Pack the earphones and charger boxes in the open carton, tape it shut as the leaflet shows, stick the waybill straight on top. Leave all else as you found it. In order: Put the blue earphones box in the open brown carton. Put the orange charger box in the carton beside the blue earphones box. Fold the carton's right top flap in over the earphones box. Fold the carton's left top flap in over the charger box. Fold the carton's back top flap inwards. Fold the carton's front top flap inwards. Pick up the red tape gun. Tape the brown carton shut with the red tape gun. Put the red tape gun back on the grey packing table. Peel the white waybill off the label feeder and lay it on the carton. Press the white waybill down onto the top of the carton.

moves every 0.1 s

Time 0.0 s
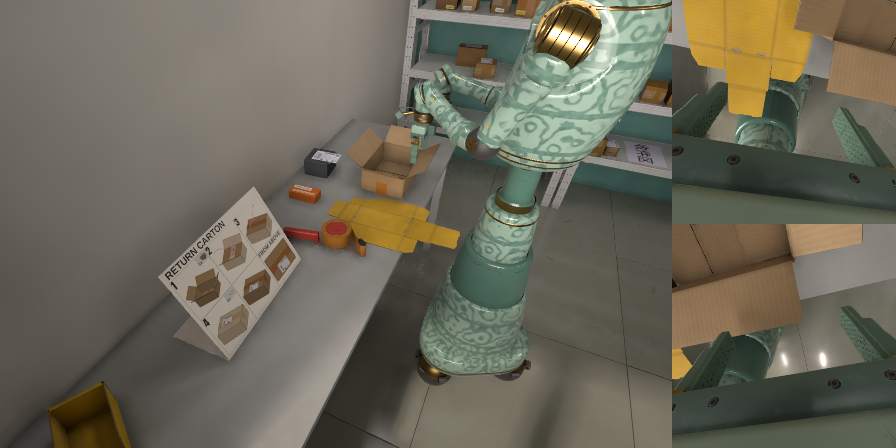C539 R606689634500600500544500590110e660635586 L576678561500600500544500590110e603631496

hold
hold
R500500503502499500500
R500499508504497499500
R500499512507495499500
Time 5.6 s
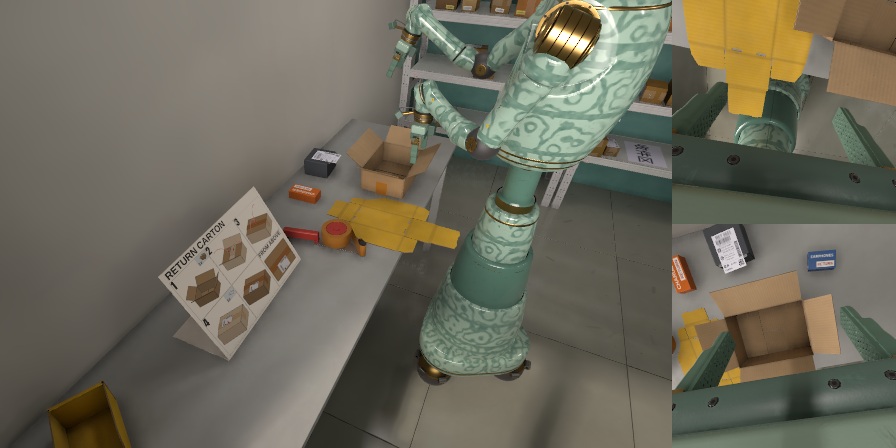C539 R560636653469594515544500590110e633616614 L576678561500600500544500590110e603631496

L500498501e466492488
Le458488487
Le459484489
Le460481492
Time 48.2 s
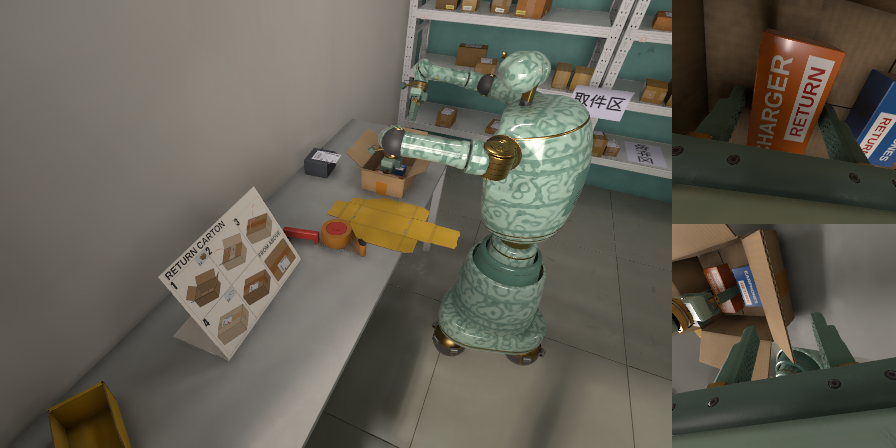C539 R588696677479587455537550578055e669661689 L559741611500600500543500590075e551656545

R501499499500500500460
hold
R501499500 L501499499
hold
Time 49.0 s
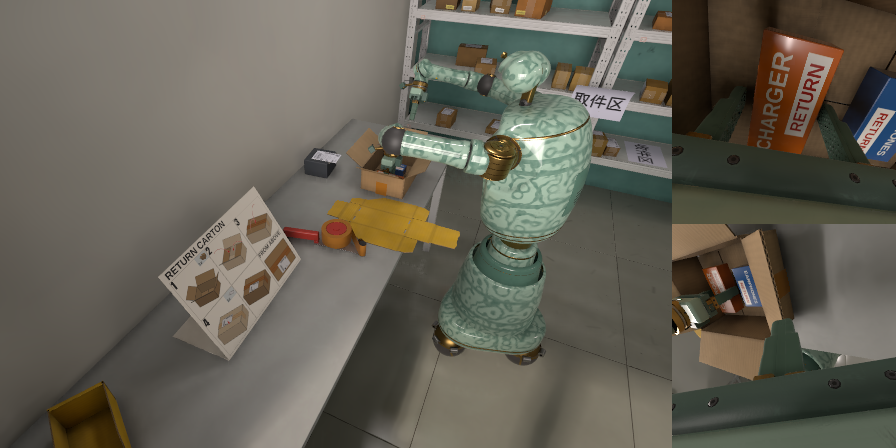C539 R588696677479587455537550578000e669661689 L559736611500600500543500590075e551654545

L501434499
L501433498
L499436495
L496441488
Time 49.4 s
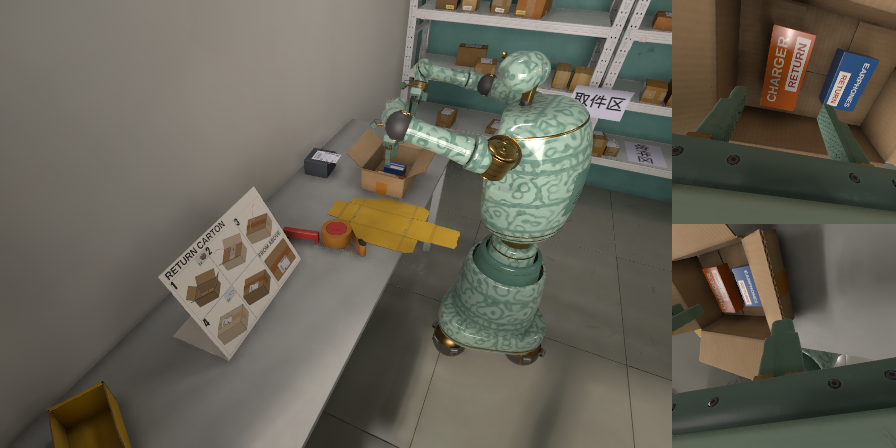C539 R588696677479587455537550578000e669661689 L559710610500600500543500590075e553638540

L488451472
L480464459
L474473453501500499500
L473479457504500498500
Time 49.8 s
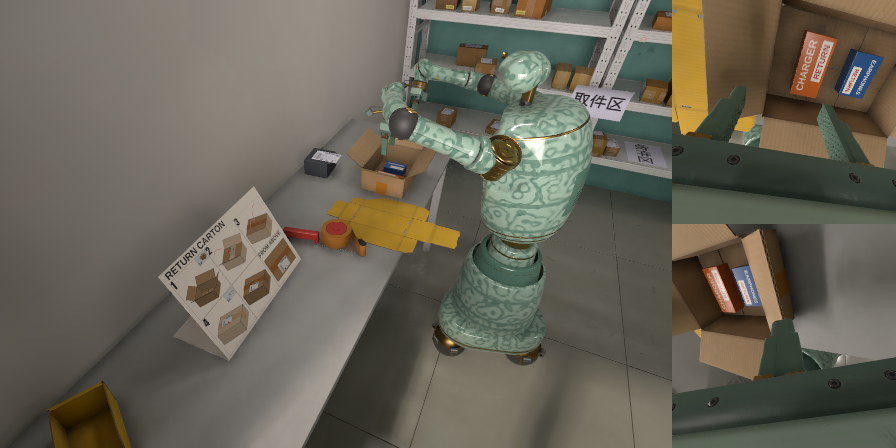C539 R588696677479587455537550578000e669661689 L551693596500600501543499590075e553631523

L475485470513500493500
L478489483522500489500
L478492490527500487500e501529451
L480493494526500487500
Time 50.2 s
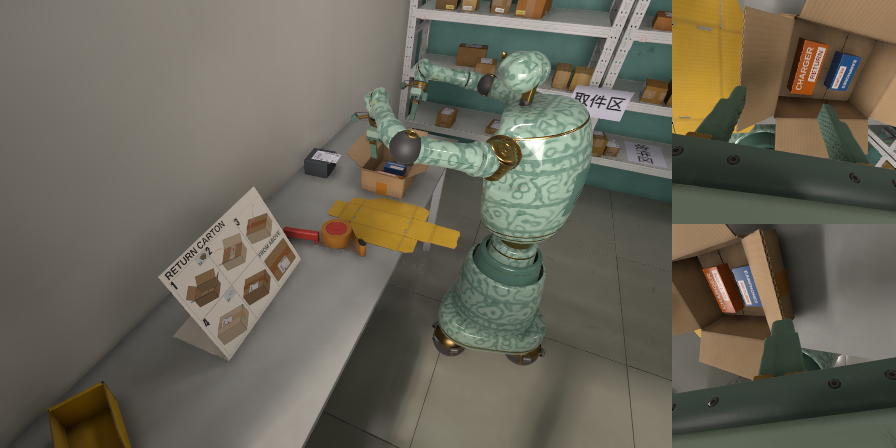C539 R588696677479587455537550578000e670661689 L542688587514595529541468586075e553640502

L487495497517500492500
hold
L500499500
hold
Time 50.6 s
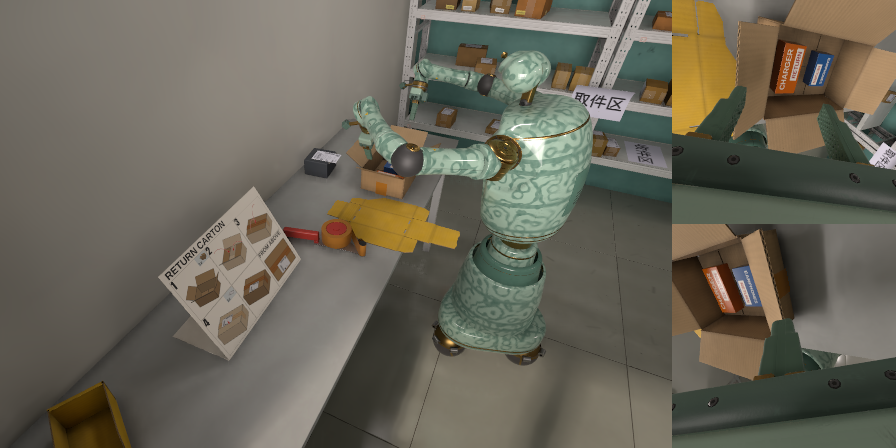C539 R588696677479587455537550578000e670661689 L538687586520588543538453580075e553645496

hold
hold
R491499483 L491499484
R483499467500501500500 L482499467
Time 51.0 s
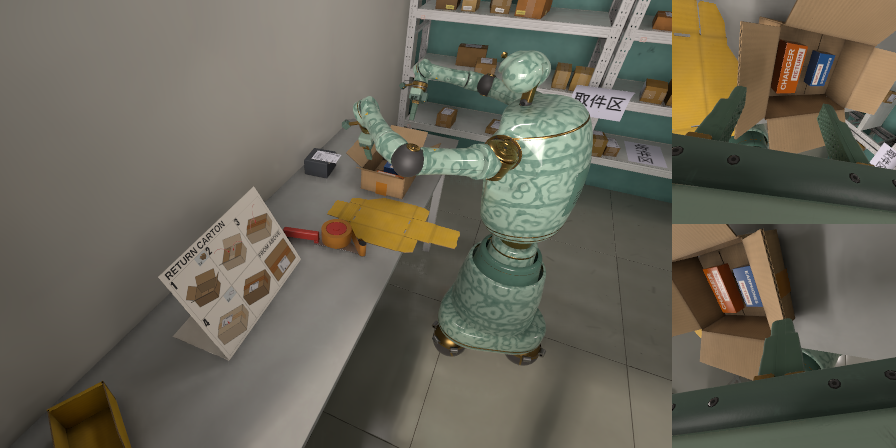C539 R586696675478586455537550578000e668661688 L537687584520589542538454580075e554645495

R478499458 L476500458
R478498458 L477500459500501499500
R479499460 L478499461
R480499463 L479500463
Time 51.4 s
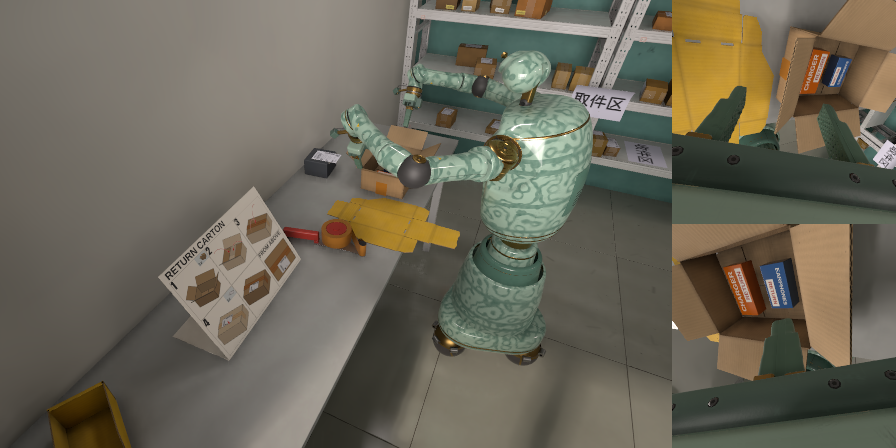C539 R577696658479587455538550578000e660661684 L528687567521588542538453579075e557648486

R487499476 L486500475
R496499491
hold
hold
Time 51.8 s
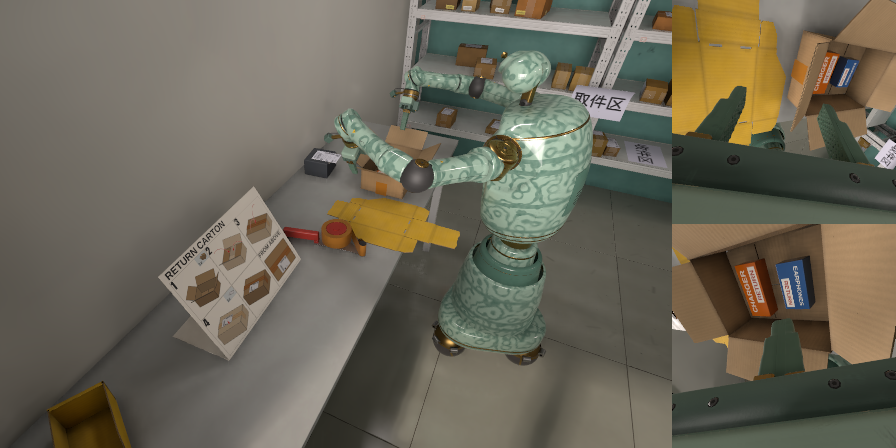C539 R574696652478587455537550578000e657661682 L524687561521588542538453579075e558649483

hold
hold
R501499500500501500500 B501496500
B502484500
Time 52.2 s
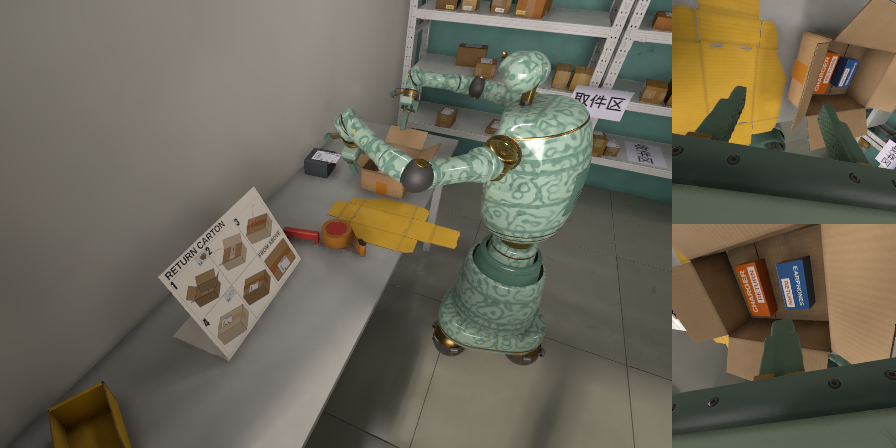C539 R574696652478587455538550578000e657661682 L524687561521588542538453579075e558649484

R501500501 B505468501
B507455501
B508448501
B508449501
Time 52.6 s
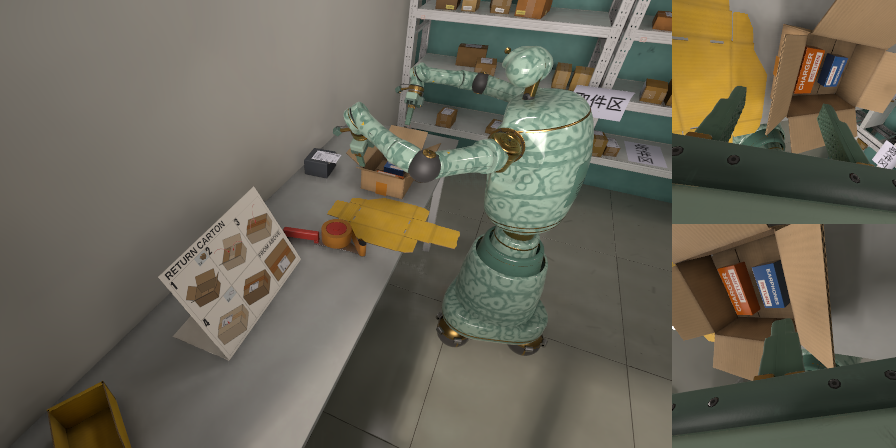C539 R582696667478587455538550578000e665661697 L533687576521588542538453580075e567649499

B507457502
B505470501
B502486500
hold
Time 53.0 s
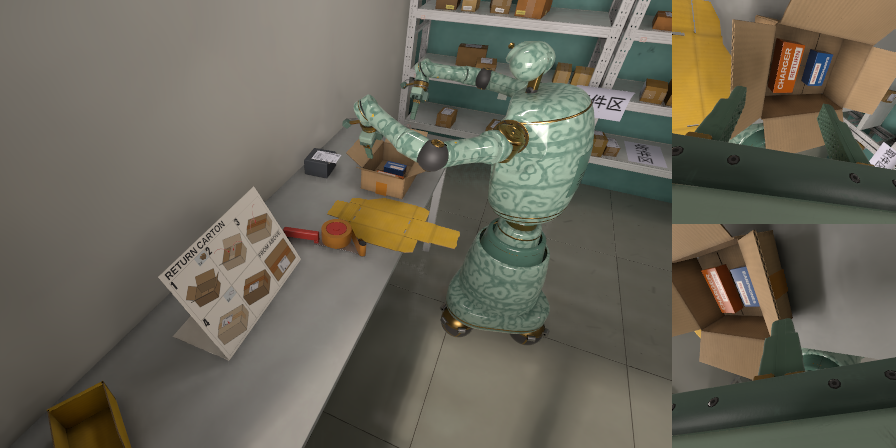C539 R589696679478586455538550578000e671661709 L539687588521589542538453580075e574649510

hold
L500500498
hold
hold
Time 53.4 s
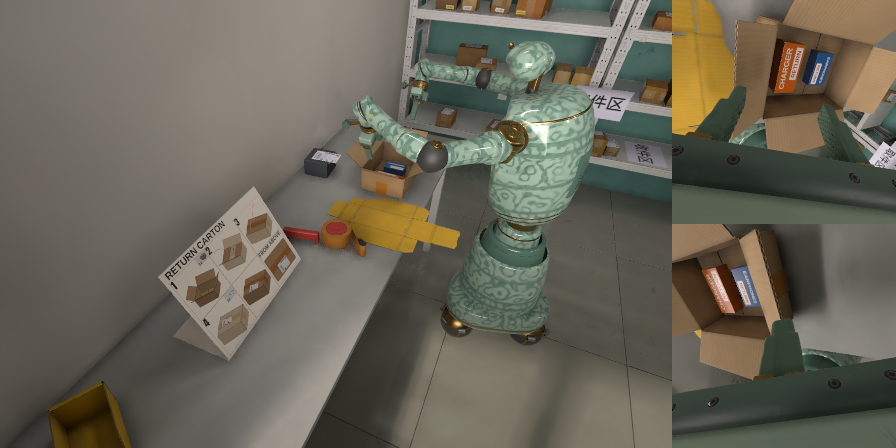C539 R588696678478587455538550578000e671661709 L539687587521588542538453580075e574649510

hold
hold
hold
hold
R499510498 L500511501500500500535
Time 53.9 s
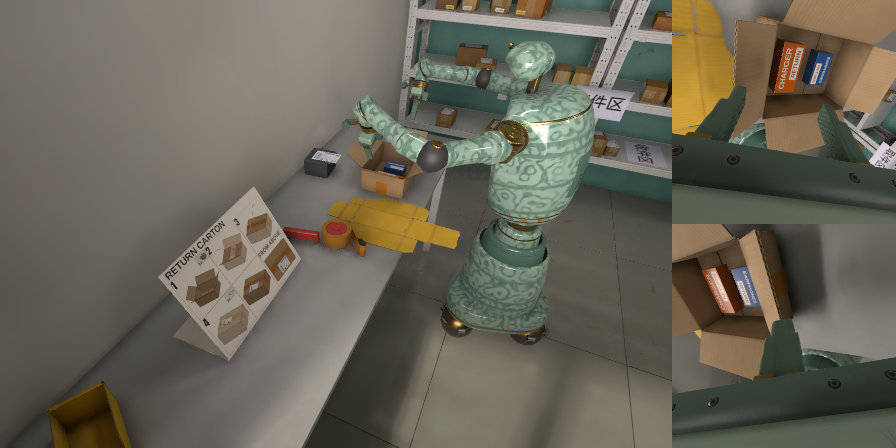C539 R588696678478587455538550578000e671661709 L539687587521588542538453580075e574649510

R498520497 L500523503
R498526496500499500500 L500529504
R498525496 L500529504
R498525497 L501528503500499501500
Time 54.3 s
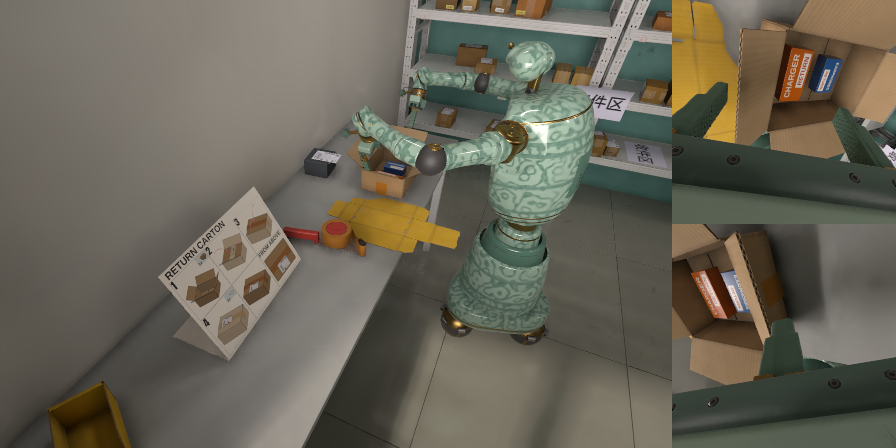C539 R587705677479587455537550578000e671667708 L539698589521588542538453580110e573653510

R497523495 L501526504
R494514488 L504516510
R491502481 L508503516
R492492480 L509491517
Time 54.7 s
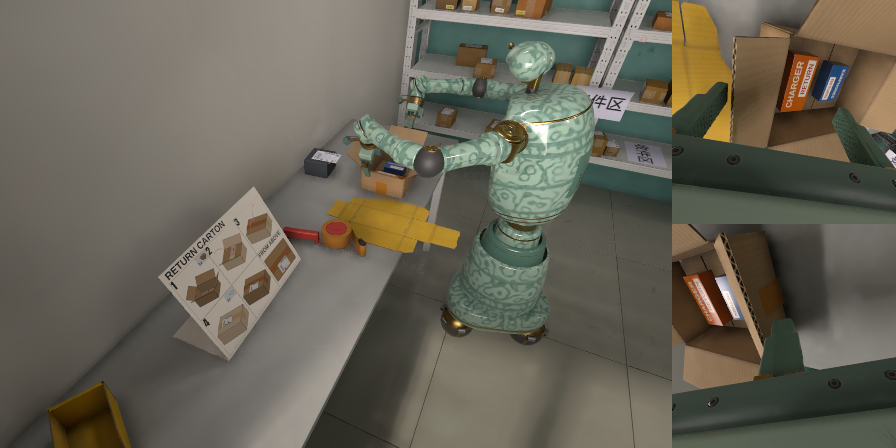C539 R584712672479587455537550578000e668670705 L540705593520589542538454580110e572654512

R493485484 L508485515
R493483483 L509483516
R492485482 L509484517
R492487481 L510486519
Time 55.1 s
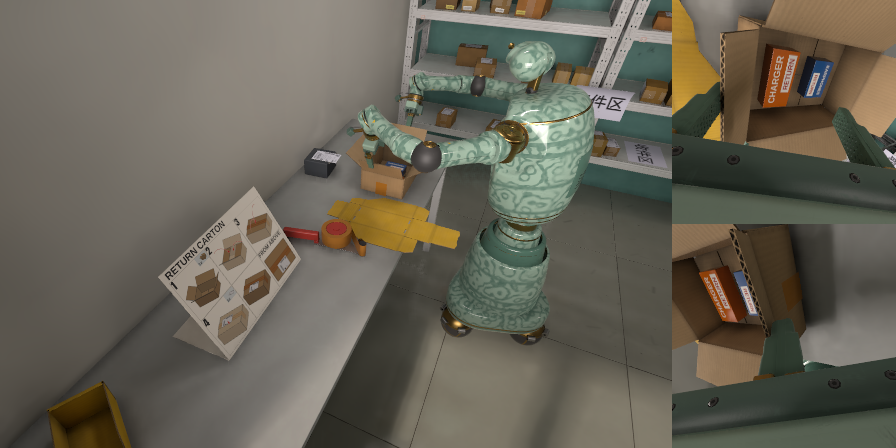C539 R582706666479587455537550578000e664667703 L543700598520589542538454580110e570652515

R492491482 L510489519501500500500e496492511
R492494482 L511493520e496492512
R492496481 L511496521500500500500
R492499480 L512501523496500502500
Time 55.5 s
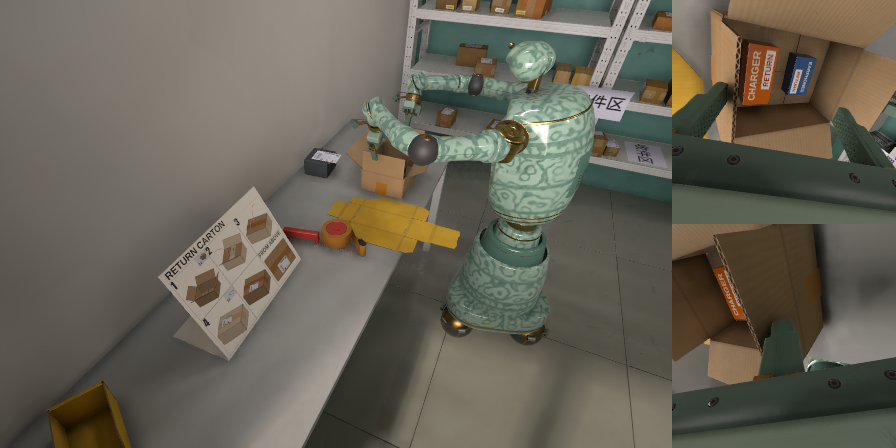C539 R578703657479587455537550578000e659665698 L547696608520589542538454580110e569649520

R491502480 L512505523493500503500
R491506480497500502500 L512510524491500505500
R491510479493500504500 L511514522490500505500
R492514480491499505500 L510517520490500505500
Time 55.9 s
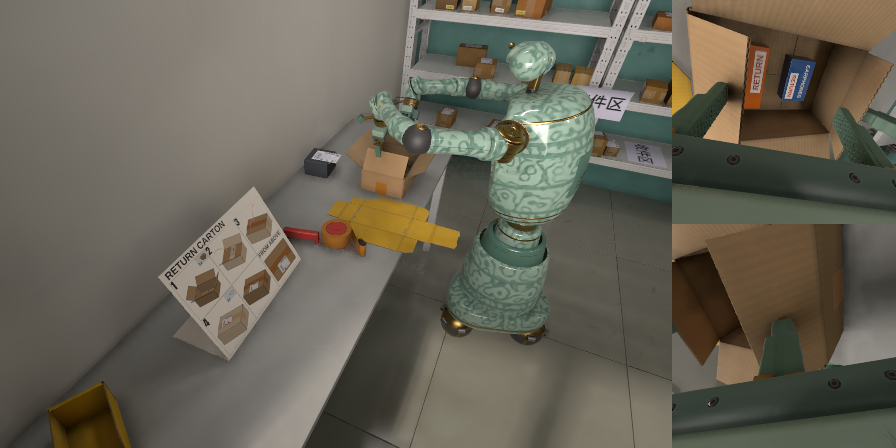C539 R574705649477584451536554576000e656668695 L552700618514594530540467585110e566646532

R493516483491499504500 L509519518490499505500
R495515488491500504500 L508521515490499505500
R497515491491500504500 L507522513491500505500
R499516494492500504500 L506523511491500504500
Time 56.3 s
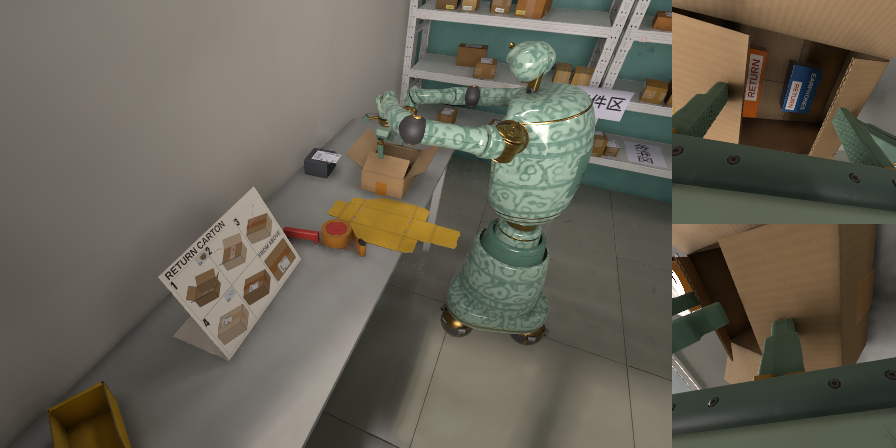C539 R572711644472576442533564569000e657677693 L555708624508598517542482589110e564645546

R500516496494500503500 L504523508492500504500
R500514497496500502500 L503524506492500504500
R501510498 L502523503493500504500
R501506499 L501519501495500503500
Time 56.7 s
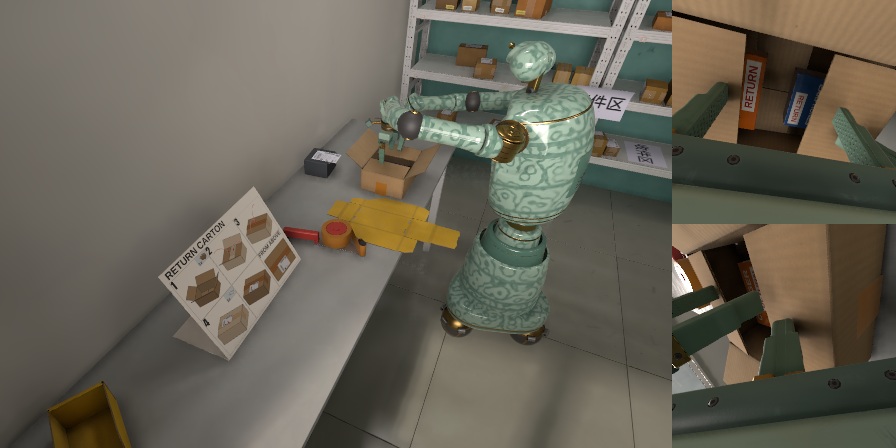C539 R571717643469570436530571564000e659682693 L556719627501600502543498590110e564646556

L500513500
L500507500500499500500
hold
hold
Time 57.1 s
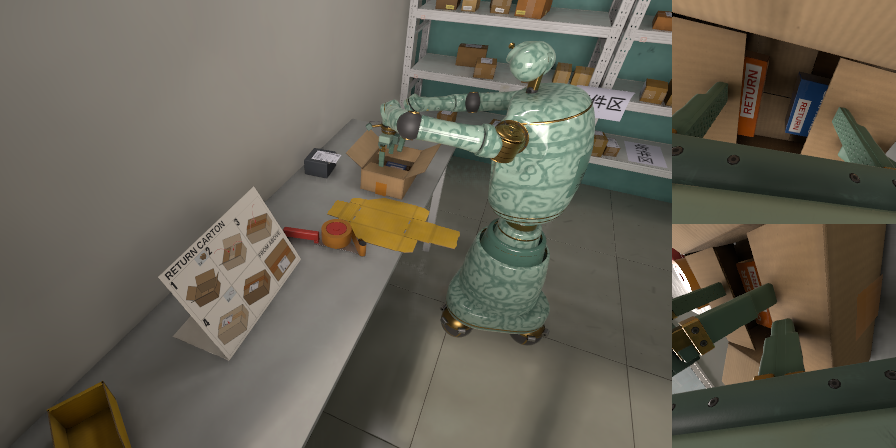C539 R571717643470570436530571564000e659683693 L556722627500600500542500591110e564647558

hold
R507478502
R515457502
R523451499502500499500 L501500500500500500500
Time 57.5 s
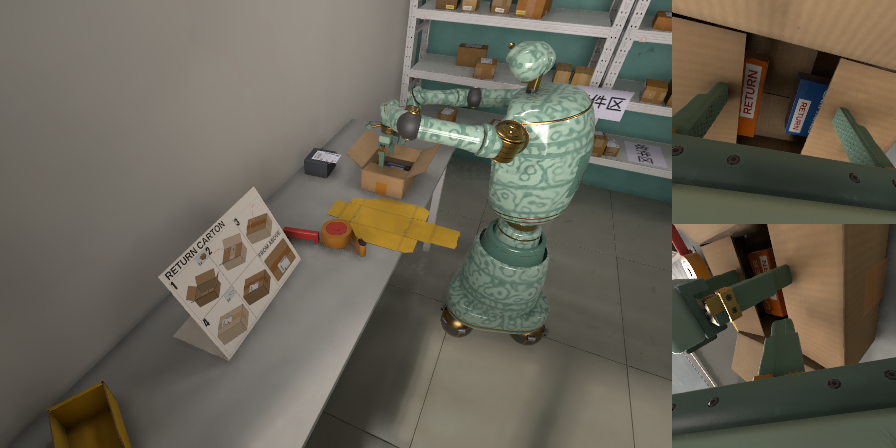C539 R574709644469571436530571564000e660679696 L556722627500600500542500591110e564647558

R529461494504500497500
R537476485507500496500e512473518
R546489477510499494500 Le500499500
R551496473512499493500
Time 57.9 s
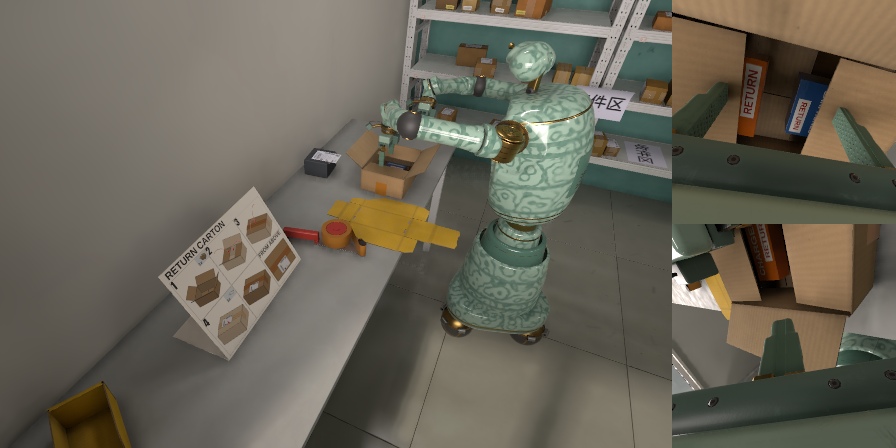C539 R591698636474580445534561572000e665668704 L556722627500600499542501591110e564647558

R552498473512499493500
R550500474512500494500
R547503476512500494500
R536512482509499495500
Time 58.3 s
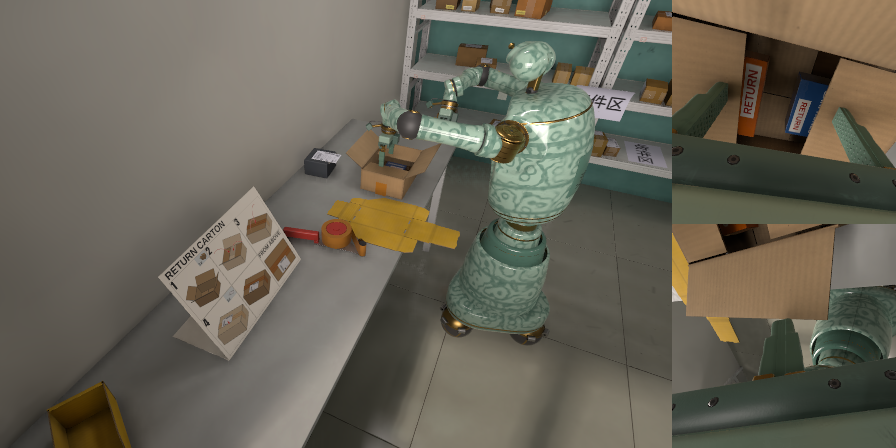C539 R611698626480590460538545581000e666656705 L556722627500600500542501591110e564647558

R521522490504499497500
R510531495
R502533499500500499500
R492519504
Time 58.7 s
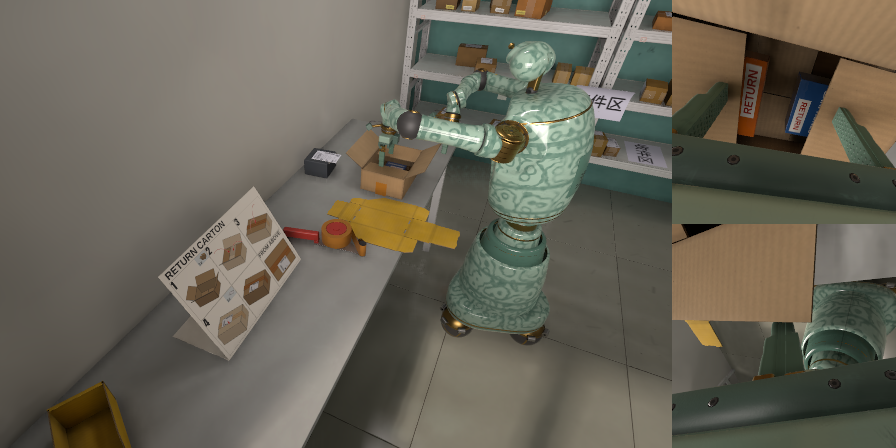C539 R614711624483591462539542582000e665661704 L556722627500600499542501591110e564647558

R483499508
R479485510
R477480511
R474482512
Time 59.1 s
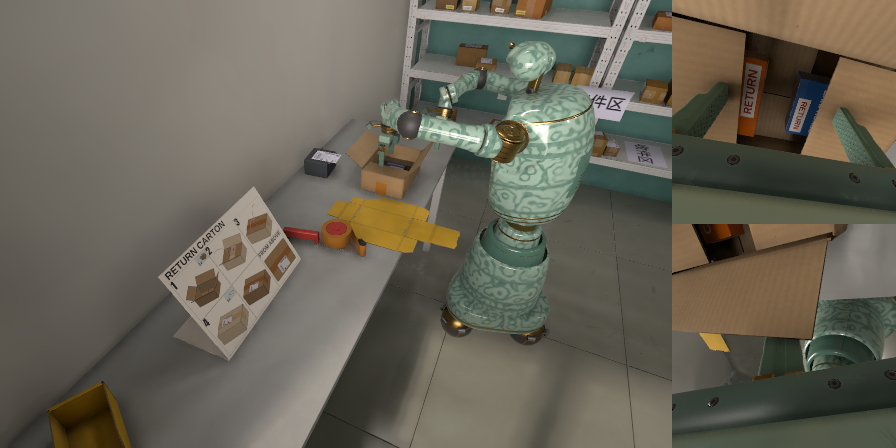C539 R606705628483591462539542582000e664659703 L556722627499600500542501591110e564647558

R473484512
R471488513500500501500
R470492513498500502500
R470498513495500503500
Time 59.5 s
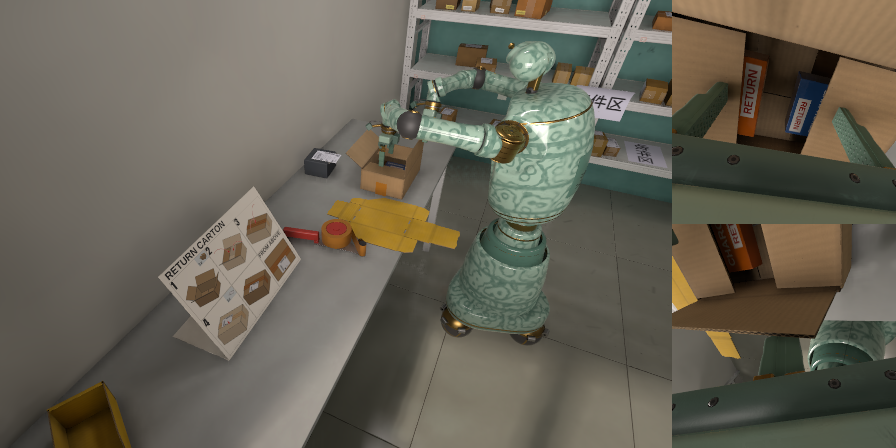C539 R595701633482590461538543582000e661657700 L556722627500600500542500591110e564647558

R471503513492500504500
R472510513490500505500
R475515511490501506500
R478520509491501506500
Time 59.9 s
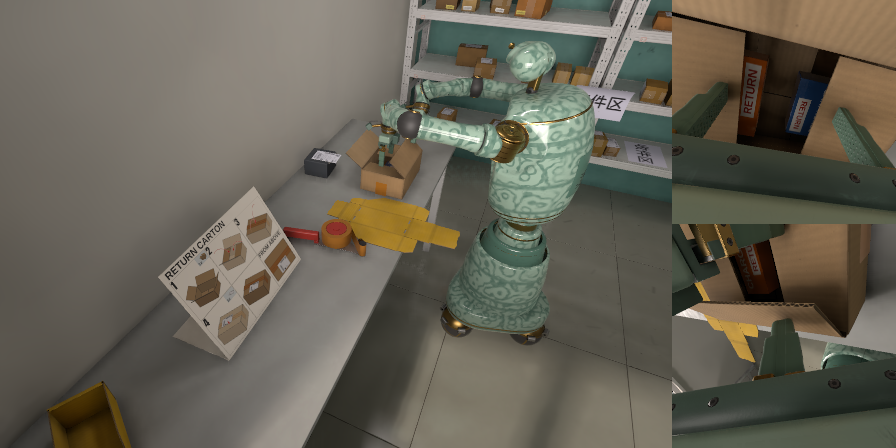C539 R583705639476582447535558574000e660667699 L556722627499600500542501591110e564647558

R481523507492501505500
R486525505495500503500
R491523503498500502500
R495515501
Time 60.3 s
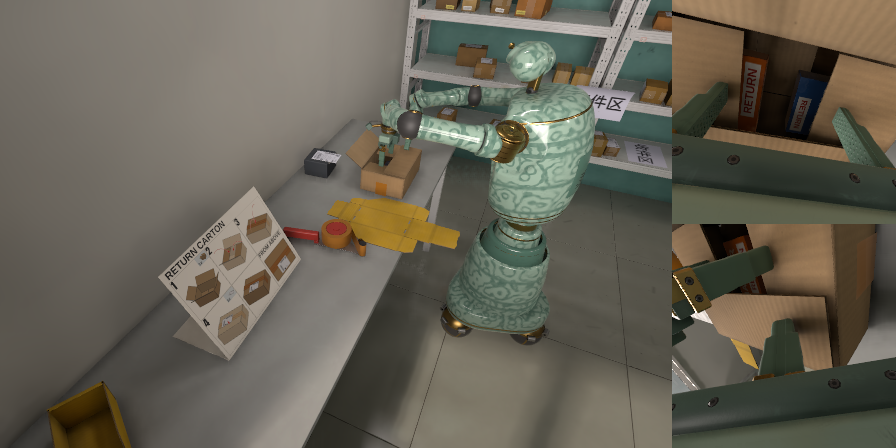C539 R578715641474577442533564570000e660677697 L556722627499600500542500591110e564647558

R498507500500501501500
hold
hold
L497479498500500499460
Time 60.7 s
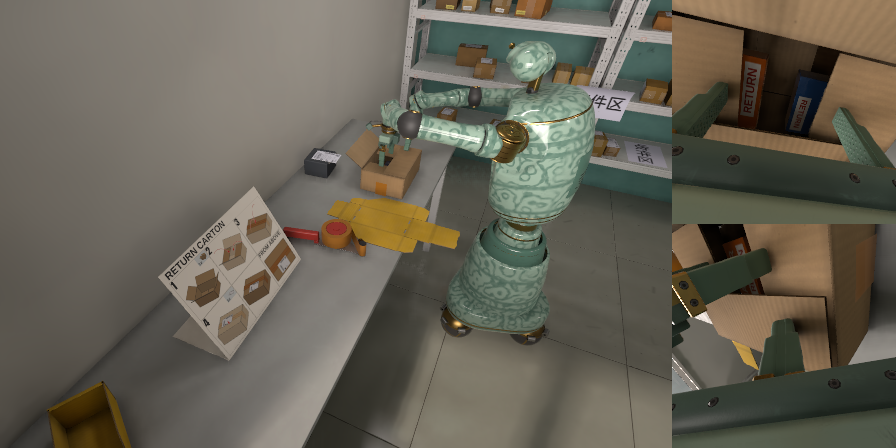C539 R578715641473576441533565569000e661678697 L556721627500600500542500591110e564647558

L492458497500501499460
L485452500502501499460
L480460506505500498460
L470475515509500495460
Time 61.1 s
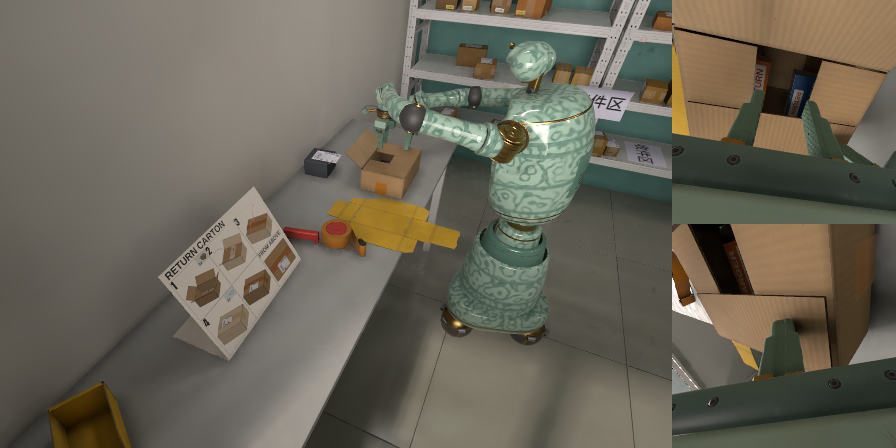C539 R578715641473576441532565569000e660678697 L549703628502600505542495590030e566640556

L460487524514500493460
L454495528517500491500
L454497529517500492500
L461501525515500493500
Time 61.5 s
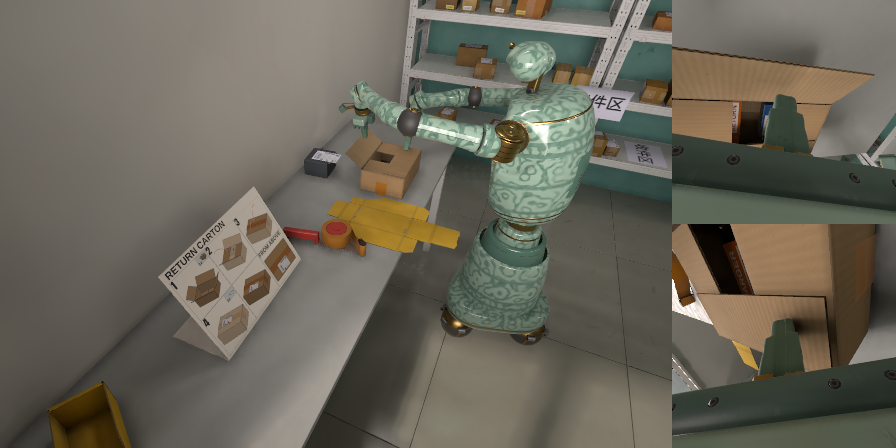C539 R578715641473576441533565569000e661678697 L531701640514595527540470586000e565648564

L468505521513500495500
L475511516511500496500
L484521510506500498500
L492530505
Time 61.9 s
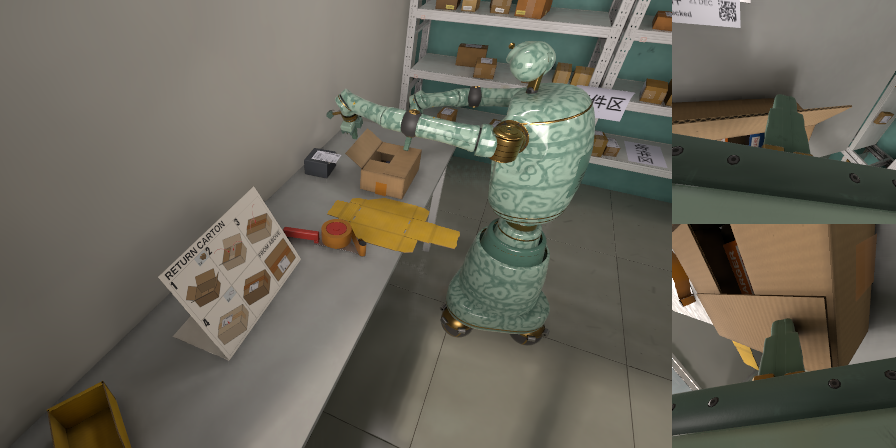C539 R578715641473576441533565569000e660678697 L522707645519590538539457582000e570656580

L498534502e503522506
L503525499e493519484
L510505494e484507462
L517489491e484496454
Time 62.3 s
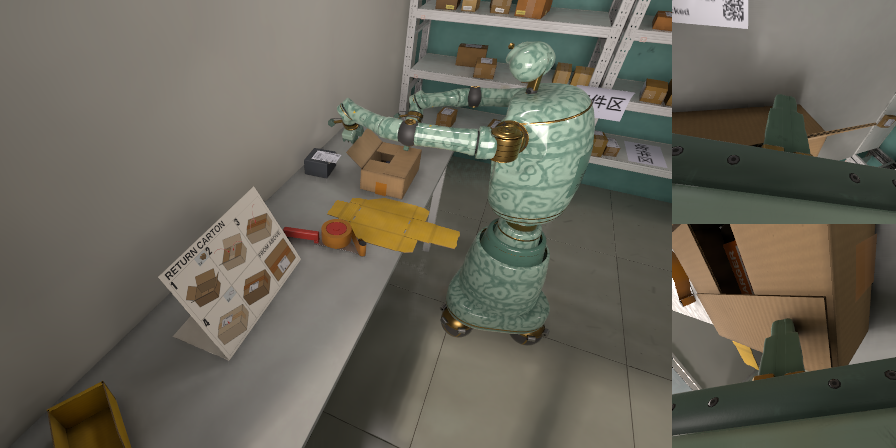C539 R578715641473576441533565569000e660678697 L524714644518591538539458582000e568663575

L522482488
L524481488
L524483488
L525485487
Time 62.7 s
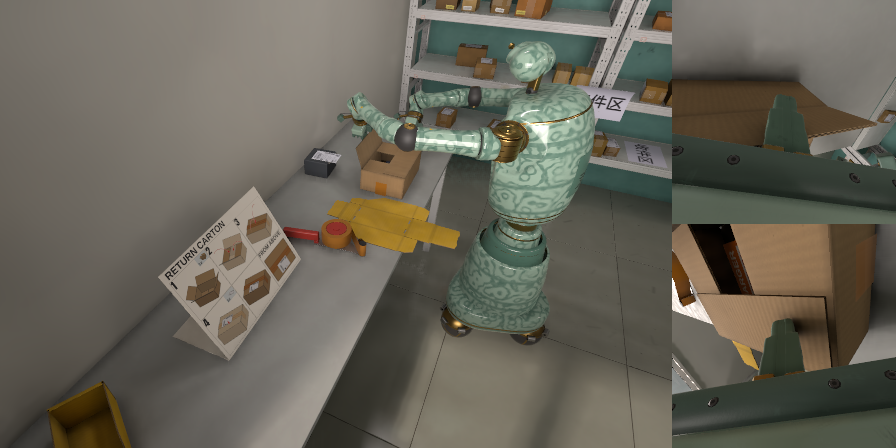C539 R578715641473576441533565569000e660678697 L535706639518591538539458582000e563659559

L527490486501501499500
L527495486502501498500
L528500486504500497500
L527505487506500497500
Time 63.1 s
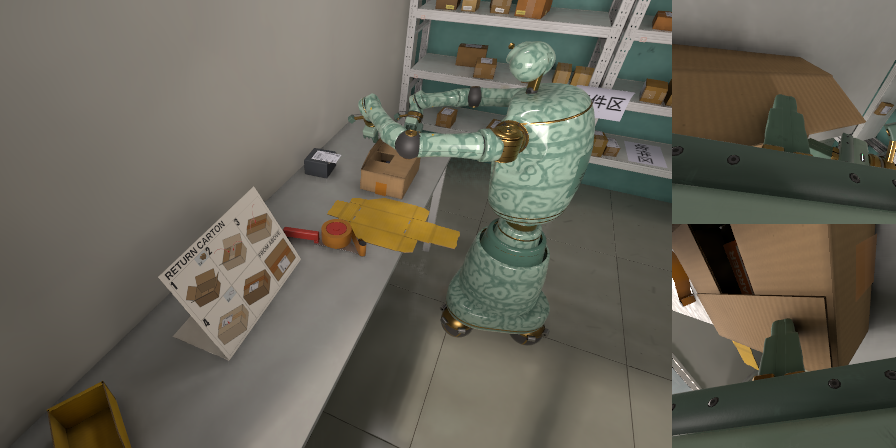C539 R578715641473576441533565569000e660678697 L546705634519588542537453580000e563659546

L526511488507501496500
L523517490506501496500
L522522491506501496500
L519524492505501496500
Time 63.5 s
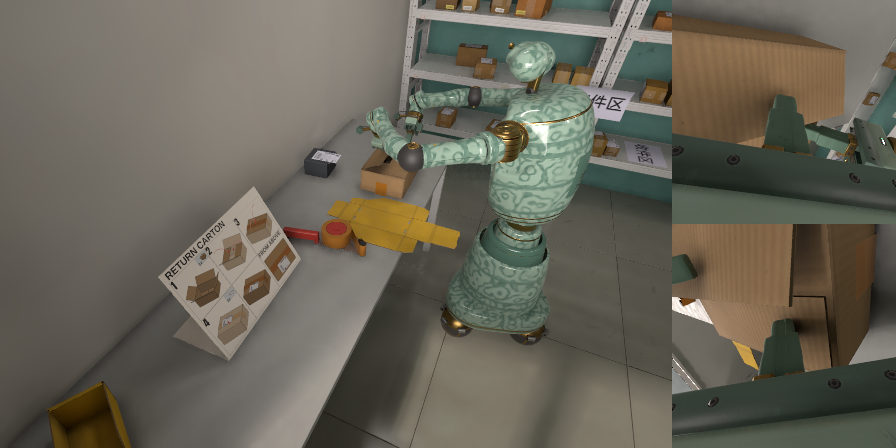C539 R578715641473576441533565569000e660678697 L555712630523583551536444575000e564664534

L514525494
L509522497501500498500
L504513499
hold
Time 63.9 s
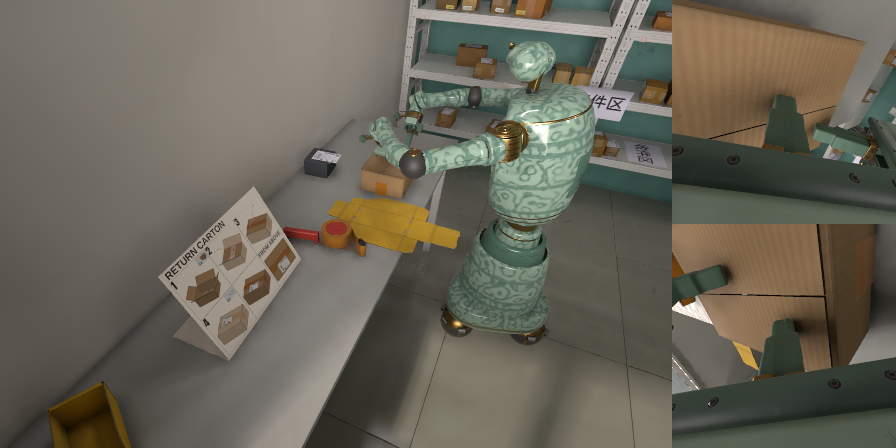C539 R578715641473576441532565569000e660678697 L558717628524581553535442573000e565668531

L501504499
hold
R501498499501500500540 L500500500
R506485498501500500540 L496488502
R513470500502500499540 L490474502
R521458505501500499532 L484461500e497480507
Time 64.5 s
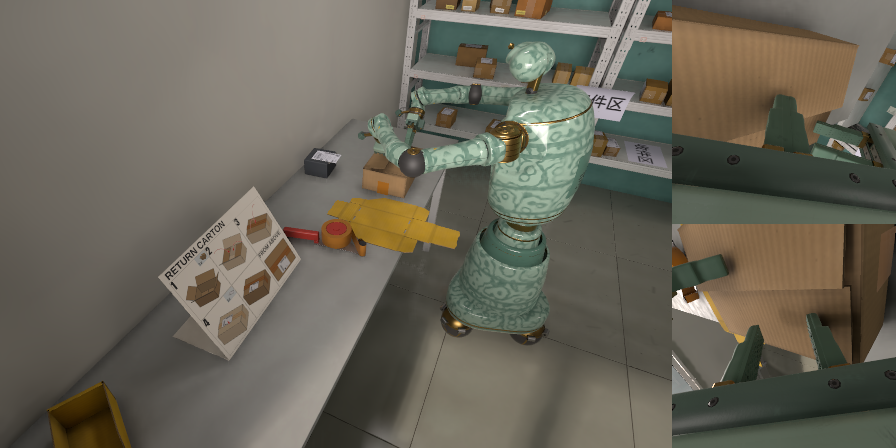C539 R579708640473577442532564569046e661674699 L556712629525581553534442574000e565666531

R519451509503501500500 L482453497
R509459520511502501500 L484448495
R496472529520503502500 L489455496
R486483538526503502500 L494474499
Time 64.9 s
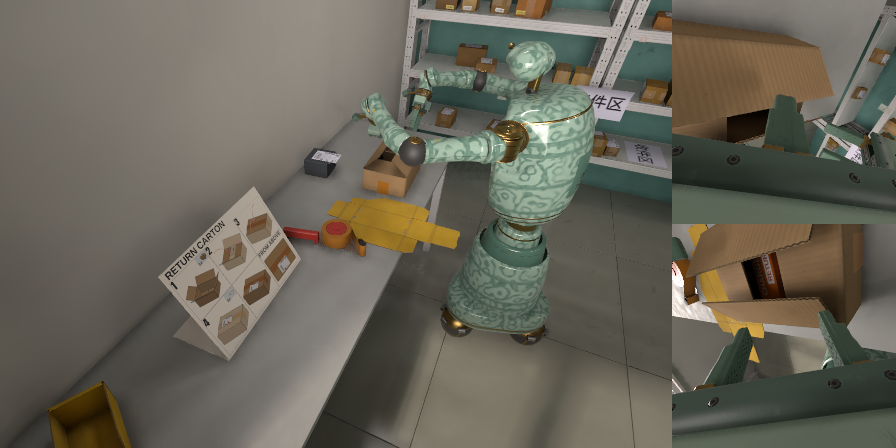C539 R583692648470584454533554577070e664660703 L550693627525581552534442574000e564657533

R482488542529504503500 L498492500
R480488544530504504500
R480487544530504504500
R480486545530505504500
